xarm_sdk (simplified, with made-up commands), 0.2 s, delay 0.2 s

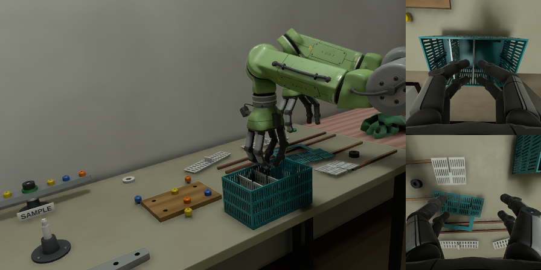R 390 -221 158, -10 7 -99, 61 79 0, 100, tips 18 -58 147, 18 58 146, -18 58 147, -18 -58 147. L 437 53 136, 0 0 -100, -58 -81 0, 13, tips 18 15 146, 18 -15 147, -18 -15 146, -18 15 146. Base. Camera 234 915 488, 38 -88 -29, -92 -37 -9
right.set_servo_cartesian([389.5, -221.4, 158.4, -179.8, -6.9, 142.6])
right.set_gripper_position(674)
right.move_thumb(18.4, -58.1, 146.8)
right.move_index(18.4, 57.9, 146.4)
right.move_middle(-18.4, 58.0, 146.5)
right.move_ring(-18.4, -58.0, 146.7)
left.set_servo_cartesian([437.2, 53.2, 135.6, -180.0, -0.1, -35.6])
left.set_gripper_position(90)
left.move_thumb(18.4, 14.7, 146.3)
left.move_index(18.4, -14.7, 146.5)
left.move_middle(-18.4, -14.9, 146.5)
left.move_ring(-18.4, 14.7, 146.5)
base.move(0.0, 0.0, 0.0)

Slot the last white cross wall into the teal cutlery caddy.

right.set_servo_cartesian([389.6, -221.4, 158.4, -179.8, -6.9, 142.6])
right.set_gripper_position(677)
right.move_thumb(18.4, -58.3, 146.8)
right.move_index(18.4, 58.2, 146.4)
right.move_middle(-18.4, 58.1, 146.4)
right.move_ring(-18.4, -58.1, 146.2)
left.set_servo_cartesian([436.7, 52.8, 169.7, -180.0, 0.3, -35.6])
left.set_gripper_position(93)
left.move_thumb(18.4, 14.8, 146.3)
left.move_index(18.4, -15.1, 146.2)
left.move_middle(-18.4, -15.2, 146.4)
left.move_ring(-18.4, 15.1, 146.5)
